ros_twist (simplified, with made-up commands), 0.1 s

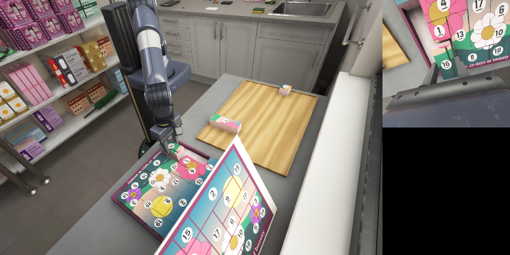R 456 -407 87, 0 0 -100, -4 -100 0, 42. Base. Camera 845 -746 653, -46 56 -69, 83 56 -10

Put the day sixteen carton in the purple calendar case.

twist: {linear: {x: 0.022, y: -0.008, z: -0.052}, angular: {x: 0.00, y: 0.00, z: 0.00}}
gripper: {position: 0.032}
cmd_vel: {linear: {x: 0.000, y: 0.000}, angular: {z: 0.00}}
